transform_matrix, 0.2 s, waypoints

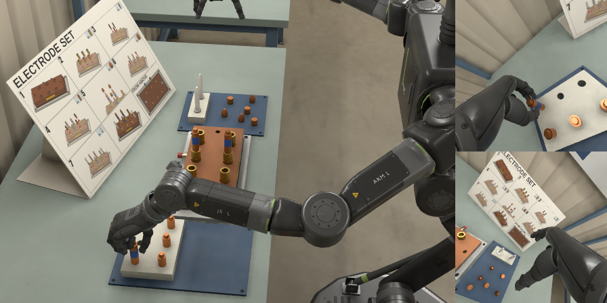R 550 -289 321, 0 0 -100, 100 0 0, 96, tips 15 -12 123, 24 105 124, 6 106 125, -10 40 66, -22 39 59. L 673 352 71, 0 0 -100, -100 0 0, 23, tips 15 -28 124, 23 -66 126, 6 -66 126, -10 -40 66, -21 -39 59. Base. Camera 359 1396 1192, 8 -78 -62, -99 -10 0
right matrix: 0.000 1.000 -0.003 0.550 1.000 0.000 0.001 -0.289 0.001 -0.003 -1.000 0.321; gripper: 0.096; thumb: 0.015 -0.012 0.123; index: 0.024 0.105 0.124; middle: 0.006 0.106 0.125; ring: -0.010 0.040 0.066; little: -0.022 0.039 0.059
left matrix: -0.003 -1.000 0.000 0.673 -1.000 0.003 0.001 0.352 -0.001 0.000 -1.000 0.071; gripper: 0.023; thumb: 0.015 -0.028 0.124; index: 0.023 -0.066 0.126; middle: 0.006 -0.066 0.126; ring: -0.010 -0.040 0.066; little: -0.021 -0.039 0.059
base: 0.000 0.000 0.000

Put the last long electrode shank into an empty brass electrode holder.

right matrix: 0.000 1.000 -0.003 0.550 1.000 0.000 0.002 -0.289 0.002 -0.003 -1.000 0.321; index: 0.024 0.106 0.124; middle: 0.005 0.106 0.125; ring: -0.010 0.040 0.067; little: -0.021 0.039 0.060
left matrix: -0.003 -1.000 0.001 0.674 -1.000 0.003 0.002 0.352 -0.002 -0.001 -1.000 0.065; gripper: 0.013; thumb: 0.015 -0.033 0.124; index: 0.023 -0.059 0.125; middle: 0.006 -0.060 0.125; little: -0.021 -0.038 0.059
